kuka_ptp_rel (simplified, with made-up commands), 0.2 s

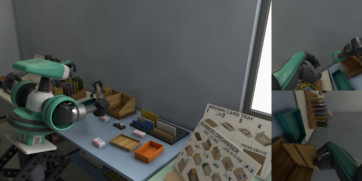R joints 93 0 -69 64 46 -40 -39, 719 176 910, 80 2 -60, 3 100 7, 1, tips 14 38 126, 24 54 127, 6 55 125, -10 43 55, -22 42 51. L joints 121 86 -64 135 69 -75 51, 496 269 1097, 49 0 -87, -87 0 -49, 19, tips 15 -30 125, 23 -63 126, 7 -64 125, -10 -41 65, -22 -39 60. Torso joints 131. Base. Camera -561 -1324 1605, 71 62 -33, 67 -75 1

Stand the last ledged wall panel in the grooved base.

R: PTP_REL {A1 -0.03, A2 -0.38, A3 -0.11, A4 -0.10, A5 -1.53, A6 -0.49, A7 1.58}
R: GRIP(0.0)
L: GRIP(18.9)
